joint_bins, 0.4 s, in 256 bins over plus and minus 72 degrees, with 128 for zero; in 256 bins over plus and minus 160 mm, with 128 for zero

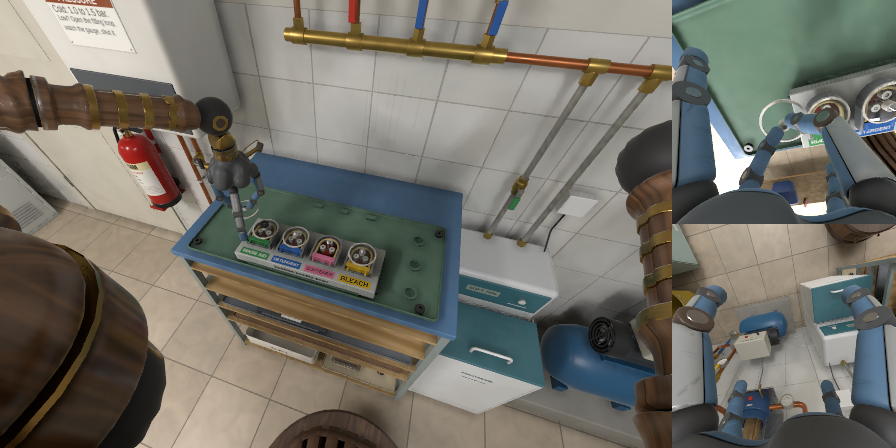R joints 1 96 83 95 -96 -96 -130, 516 -704 260, 0 0 -100, 84 54 0, 195, tips 0 -110 179, 109 0 179, 0 109 179, -109 0 179. L joints 74 105 -109 110 -82 67 -27, 594 478 113, 1 0 -100, 50 -87 0, 10, tips 0 15 177, 129 0 171, 0 -15 177, -123 0 173. Torso joints 346. Base. Camera 111 26 709, 63 21 -75, 32 -95 0

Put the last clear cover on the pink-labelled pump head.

128 128 128 128 128 128 128 255 128 128 128 128 128 128 128 128 128 128 128 128 118 130 129 140 126 127 151 0 128 128 128 125 128 130 128 128 128 131 128 129 128 128 128 128
